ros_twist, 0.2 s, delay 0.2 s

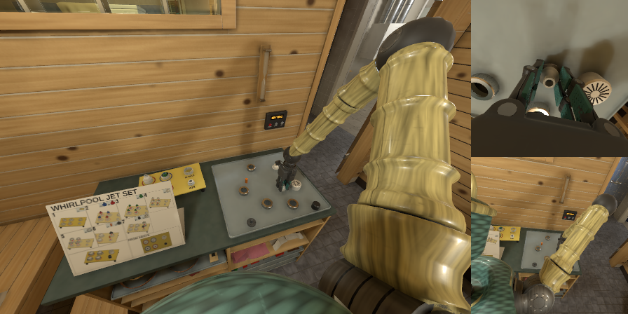R 575 -503 42, 0 1 -100, -10 -100 -1, 31. Base. Head -22 40. Camera 130 -33 753, 71 -28 -64, -37 -93 0

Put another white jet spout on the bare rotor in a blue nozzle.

twist: {linear: {x: 0.027, y: 0.058, z: 0.189}, angular: {x: 0.00, y: 0.00, z: 0.00}}
gripper: {position: 0.000}
cmd_vel: {linear: {x: 0.000, y: 0.000}, angular: {z: 0.00}}
head: {pan: 0.00, tilt: 0.00}
